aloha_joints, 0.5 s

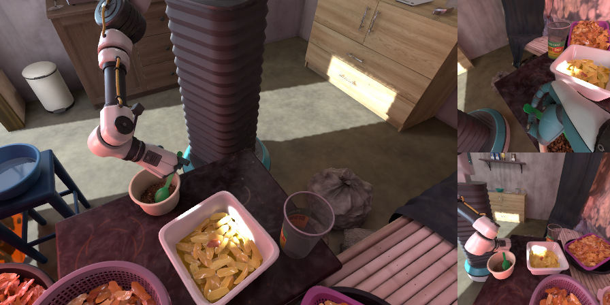R joints -1 54 44 113 -74 -51, 248 -521 114, -18 61 -77, 98 14 -12, 4, tips 17 33 107, 21 59 109, 7 46 63, -11 43 56, -22 41 51. Torso joints 457. Camera 696 -821 701, -43 52 -73, 78 63 -1
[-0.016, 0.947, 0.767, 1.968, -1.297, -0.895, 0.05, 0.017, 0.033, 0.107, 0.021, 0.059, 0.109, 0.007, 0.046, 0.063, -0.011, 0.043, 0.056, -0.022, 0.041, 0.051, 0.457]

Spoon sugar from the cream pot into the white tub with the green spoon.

[-0.151, 0.970, 0.963, 1.876, -1.130, -0.898, 0.01, 0.020, 0.050, 0.097, 0.021, 0.043, 0.099, 0.007, 0.046, 0.063, -0.011, 0.044, 0.056, -0.022, 0.041, 0.051, 0.457]
